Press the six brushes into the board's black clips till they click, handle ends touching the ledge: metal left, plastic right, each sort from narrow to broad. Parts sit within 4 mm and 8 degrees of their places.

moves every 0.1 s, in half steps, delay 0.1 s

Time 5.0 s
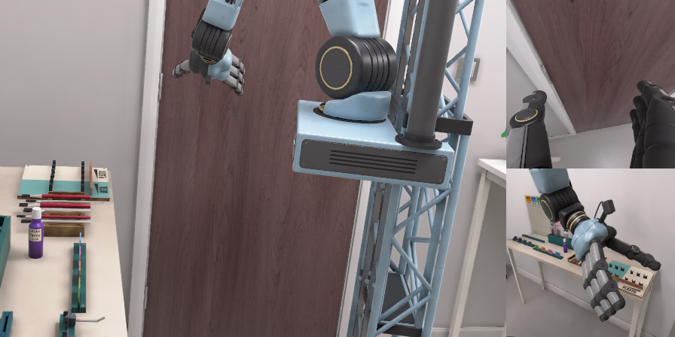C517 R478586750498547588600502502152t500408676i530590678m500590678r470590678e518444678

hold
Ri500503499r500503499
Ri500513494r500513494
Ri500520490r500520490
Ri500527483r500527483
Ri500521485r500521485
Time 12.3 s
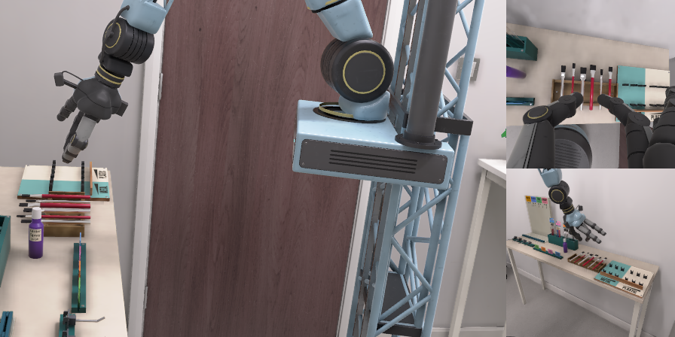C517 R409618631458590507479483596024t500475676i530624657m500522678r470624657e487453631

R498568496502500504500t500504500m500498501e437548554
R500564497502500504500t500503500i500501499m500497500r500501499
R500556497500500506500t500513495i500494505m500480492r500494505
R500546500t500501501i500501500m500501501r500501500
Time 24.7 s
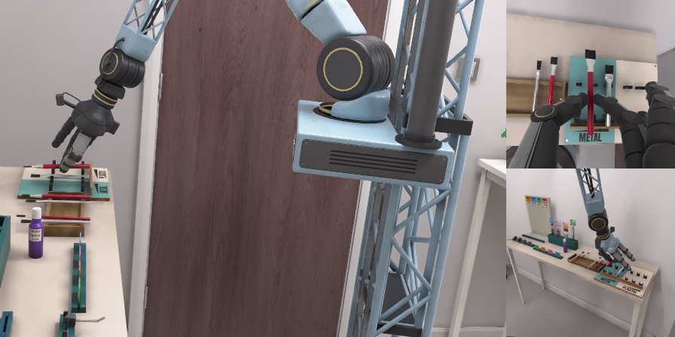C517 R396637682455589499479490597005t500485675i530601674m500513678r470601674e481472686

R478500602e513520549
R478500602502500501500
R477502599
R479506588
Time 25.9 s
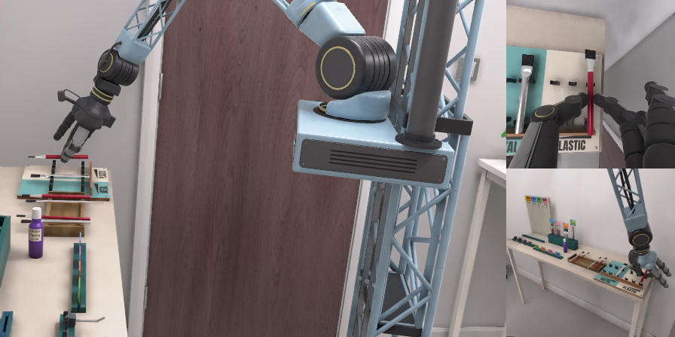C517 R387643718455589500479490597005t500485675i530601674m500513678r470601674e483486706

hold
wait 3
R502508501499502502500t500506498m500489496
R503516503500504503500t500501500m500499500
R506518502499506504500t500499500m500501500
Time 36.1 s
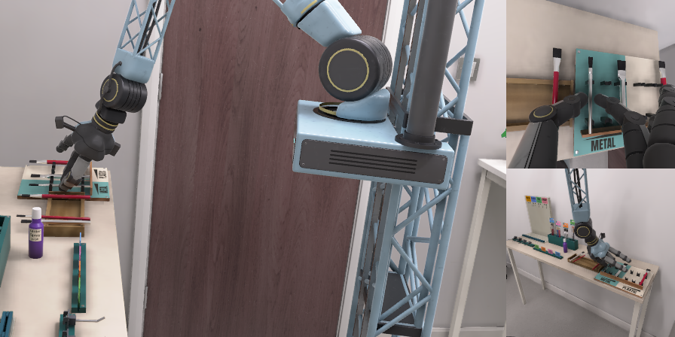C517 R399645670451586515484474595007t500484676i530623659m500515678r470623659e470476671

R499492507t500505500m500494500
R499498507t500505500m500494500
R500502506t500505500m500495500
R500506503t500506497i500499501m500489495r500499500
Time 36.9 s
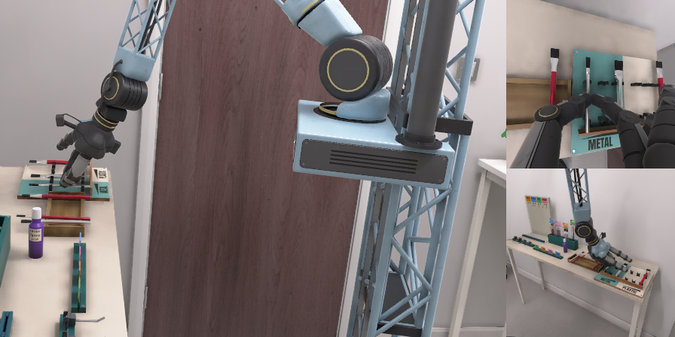C517 R399645671451586515484474595000t500492674i530617663m500509678r470611668e469477672

R499534504t500514493i500492506m500474485r500501499
R500534506t500521487i500492505m500460473
Ri500493505r500504497
Rt500515492i500494503m500466479
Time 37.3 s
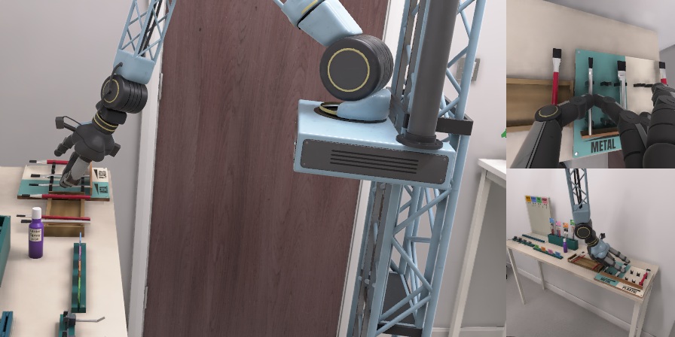C517 R399646670451586515484474595000t500495671i530608669m500509677r470607671e469478672

Rt500512495i500496502m500470483
R502524510t500511496i500499500m500472485r500506496
R502510510t500505499i500506496m500479490r500506496
R502492510t500494503i500514490m500496497r500511492
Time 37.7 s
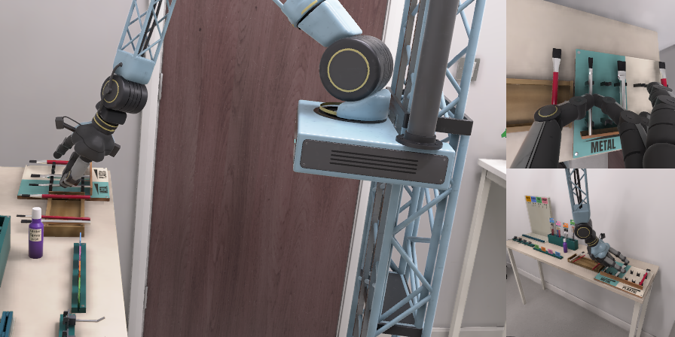C517 R399646670451586515484474595000t500495671i530604672m500509677r470607671e469478672

R501474508t500487505i500517488m500507501r500516487
R503460500t500488504i500515489m500510501r500515488
R508458472498500499500m500507501r500512490
R515468449496498499500
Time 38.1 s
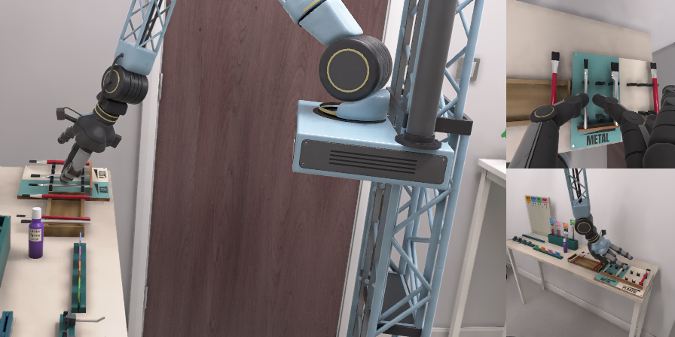C517 R400639669452586514484475596010t500483676i530624657m500516678r470620661e473471668

R516486439496496499500
R516502442494496498500r500504496
R511518457493498496500r500503497
R507524474494498498500r500503497
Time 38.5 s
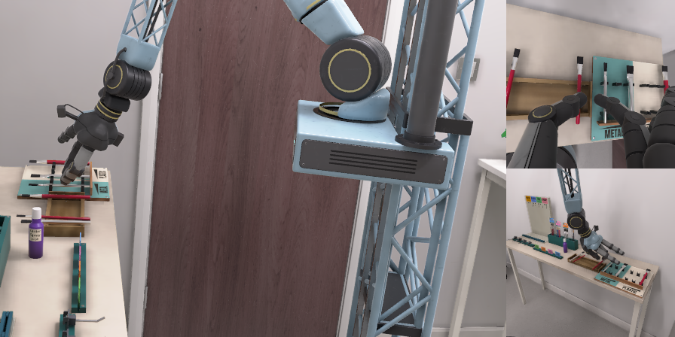C517 R403639657453588510481479596012t500481676i530625657m500516678r470622659e473469664

R504522490493496499500r500504496
R501514496r500504496
R502508501496498499500
hold
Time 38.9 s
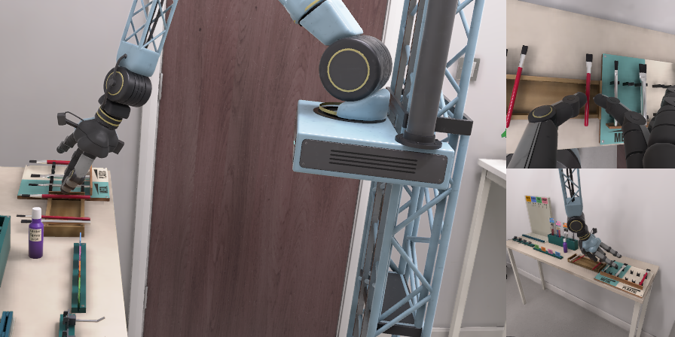C517 R403642655453588506479483596012t500481676i530625657m500516678r470622659e472472669

R500500500500500500500
hold
hold
hold
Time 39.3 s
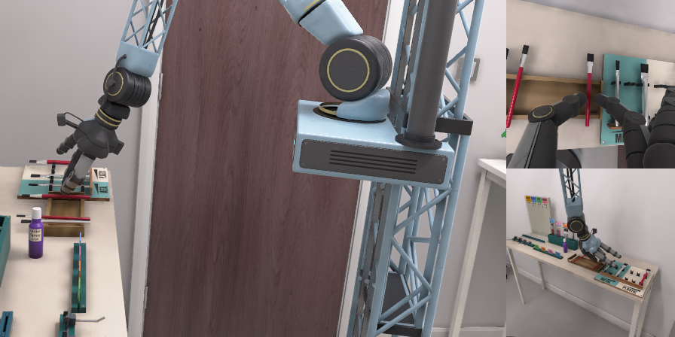C517 R403642655453588506479483596012t500481676i530625657m500516678r470622659e472472668

hold
hold
R499512502
R499524502
R497528500
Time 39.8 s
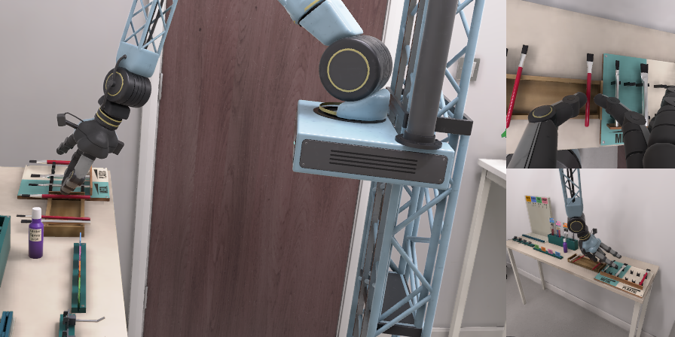C517 R403643655453588506479483596012t500481676i530625657m500516678r470622659e471473669

R498524499
R498516499
R499510502t500502500m500499500r500503498
R499506502t500505500m500495500
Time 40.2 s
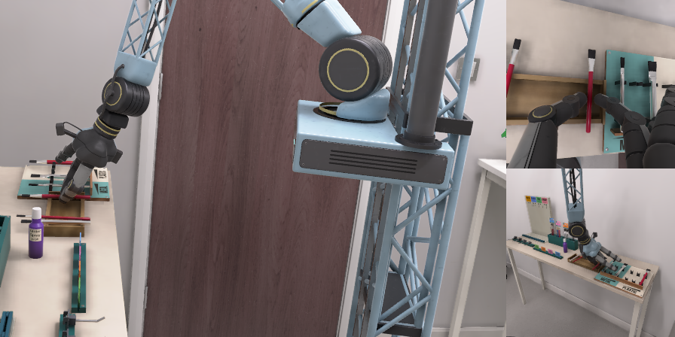C517 R403648655453588506479483596012t500481676i530625657m500516678r470622659e468478671

R498504499t500505500
R498504499t500505500m500496501
Rt500505498i500499501m500493497r500499501
R499500502t500515493i500496503m500476488r500494505
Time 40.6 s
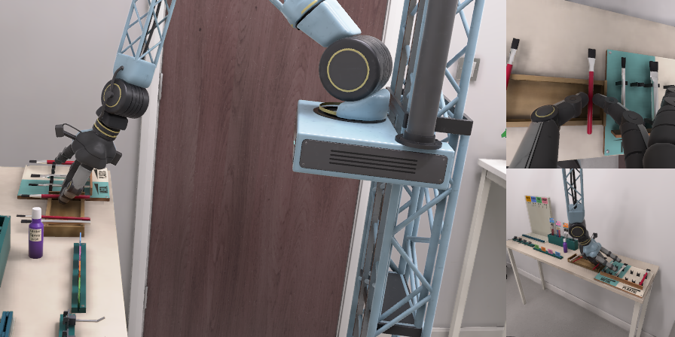C517 R402649655453588506479483596005t500485676i530625657m500513679r470624657e468478671

R500498500t500524487i500493506m500463477r500493506
R500492500t500526485i500493506m500460474r500492506
R500482500t500527485i500492506m500460474r500492506
R498466506i500492506r500492506
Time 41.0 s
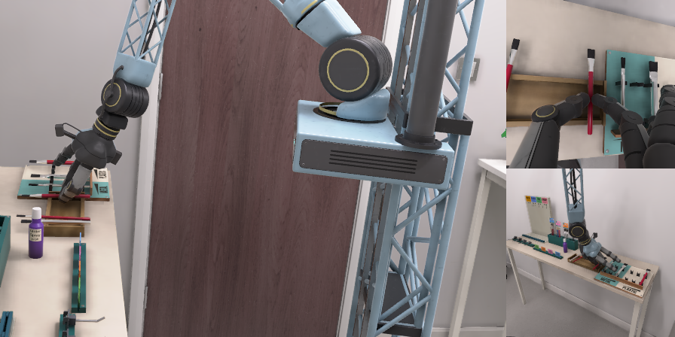C517 R402648655453588506479483596001t500487675i530618663m500511677r470616664e469477670

R496454517t500526486i500492506r500492505
R492454543i500492505r500492505
R484464571r500492505
R478478589i500497502r500492505
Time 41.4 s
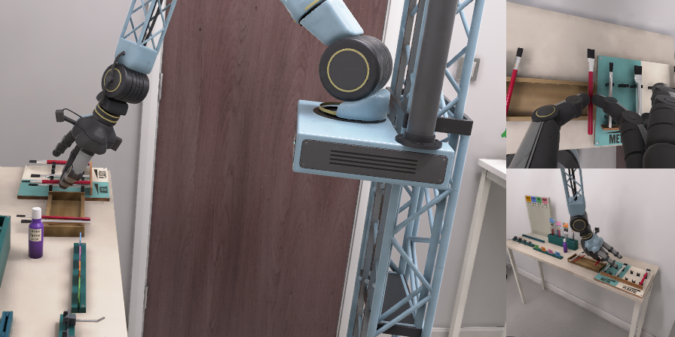C517 R401639662453588506480483596001t500487675i530607671m500511677r470607670e475470671

R476488598i500495503r500492504
R477496599
R476500601i500498501r500496502
R477502599i500499500r500496502
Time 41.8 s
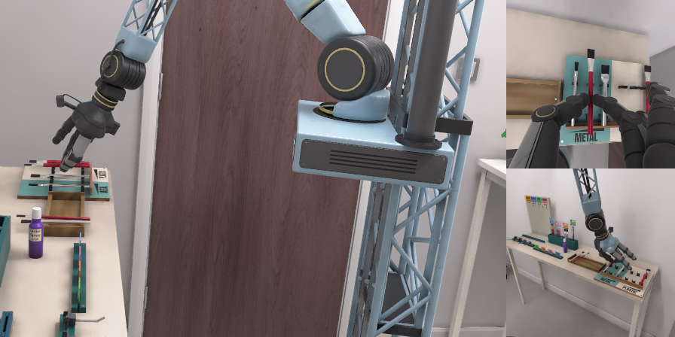C517 R396636680453588505479483596001t500487675i530603673m500511677r470598675e479471680

R477502597
R479506588i500497501m500459474
R484512573i500496502
R488520553
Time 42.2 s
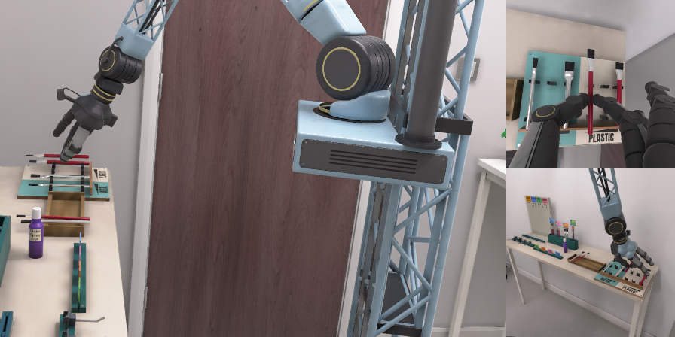C517 R391638703454588505479483596001t500487675i530600674m500511677r470595677e481477693

R491524537i500496502
R494522519502500501500
R498514506
R500506500
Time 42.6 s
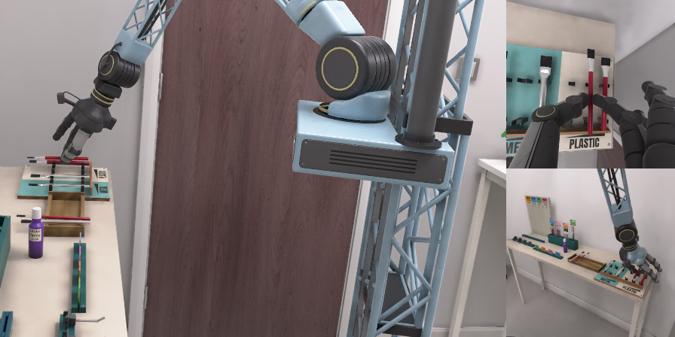C517 R389642710453588505479483596001t500487675i530596676m500511677r470594677e481482698

R500502500
hold
hold
hold
hold
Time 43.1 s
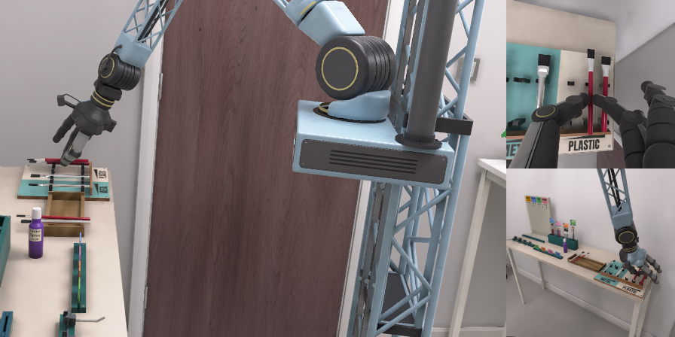C517 R389643710453588506479483596001t500487675i530596676m500511677r470594677e480482698

hold
R501508498500502500500t500513494m500478489
R503518497500504500500t500501500m500499500
R503520497500504500500t500499500m500501500
R504514498500504500500
R504508501t500499499
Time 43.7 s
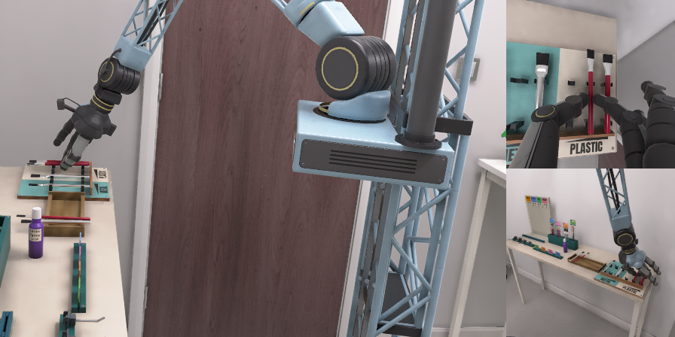C517 R390646709453588507482483597006t500485676i530596676m500514678r470594677e478484698

R504504501m500500499
Rt500497499m500502499
R501498498t500497500
R500496497t500498500
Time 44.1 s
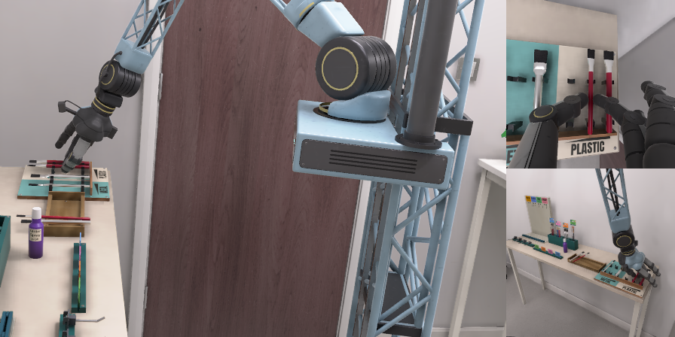C517 R390647710453588507483483597008t500484675i530596676m500515677r470594677e479485699

R501494498t500499501i500529481m500500501r500530480
R502490501t500502501m500498501
R500484503t500503501m500497501
R500488503t500504500m500496500
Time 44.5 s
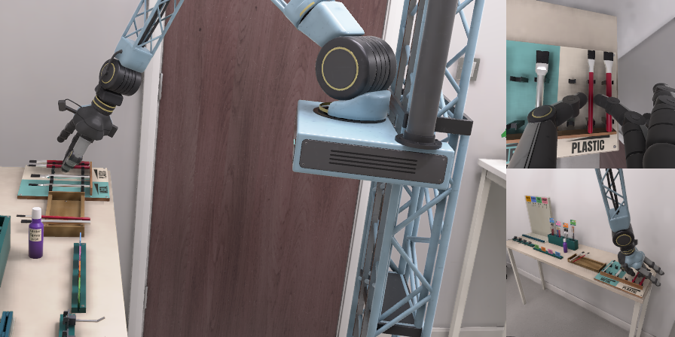C517 R391645710453588507483483597009t500483676i530621660m500515678r470620661e479483698

R500494500t500505500m500495500
Rt500505500m500495500
R500500500t500504500m500495500
R500504500t500502500m500499500
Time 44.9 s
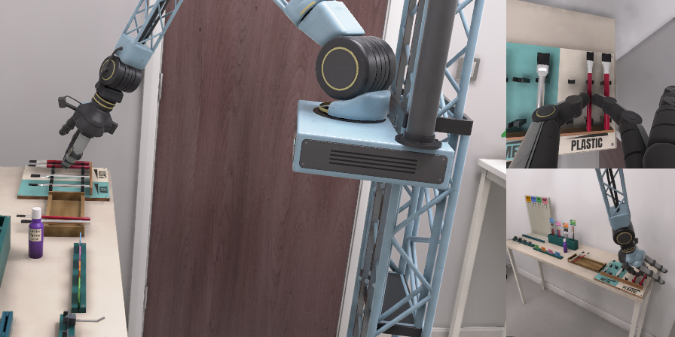C517 R391644710453588507482483597000t500488676i530623658m500510678r470624657e480482697

R500508500t500507497i500499500m500489495r500498502
R500512500t500516492i500497503m500475486r500496504
R500516500t500519490i500492507m500470483r500492506
R503524500t500514493i500493505m500477488r500492506
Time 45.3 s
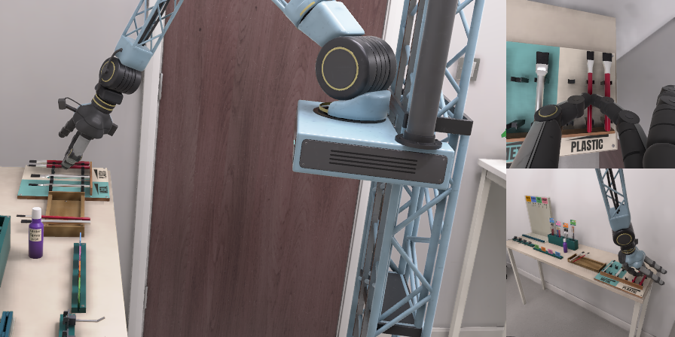C517 R390645710453588507483483597000t500491674i530620662m500506676r470622659e479484698

R503532500t500514494r500492506
R503532500t500514494i500496503m500475487r500493505
Rt500512495i500495503m500478489r500494504
Rt500509496m500481491r500494504
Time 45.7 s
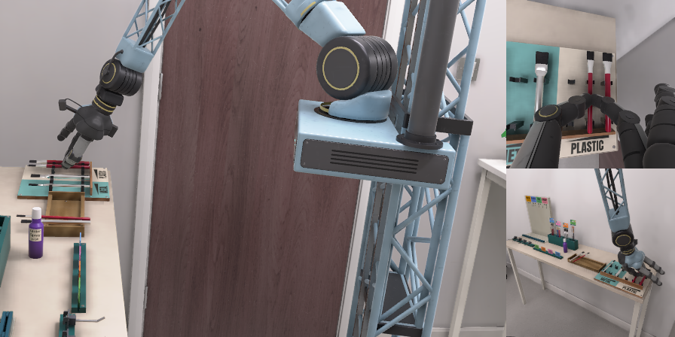C517 R390646710452587508483482597000t500492674i530613666m500507677r470613666e479484699

R502532501t500506498i500499501m500486494r500497502
R502528501t500505498i500500499m500488495r500499501
R502512501t500501500i500503497m500493497r500505497
R503494500t500494501i500510492m500502500r500511492
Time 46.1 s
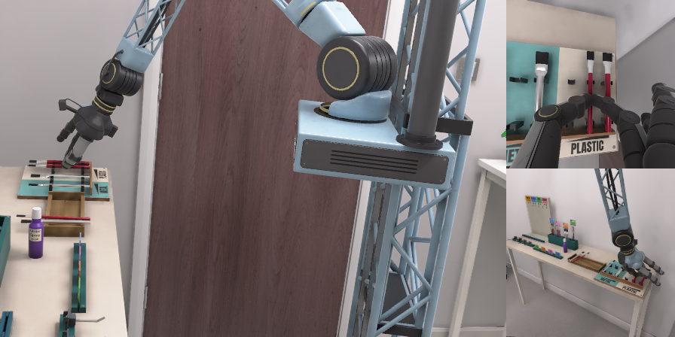C517 R390646710452588508483482597000t500492673i530609669m500507676r470609669e479484699

R503474497t500490502i500515489m500509501r500514490
R505456485t500490502i500512491m500511502r500511491
R508454454498500499500m500507501r500507495
R517470422t500497501m500503501
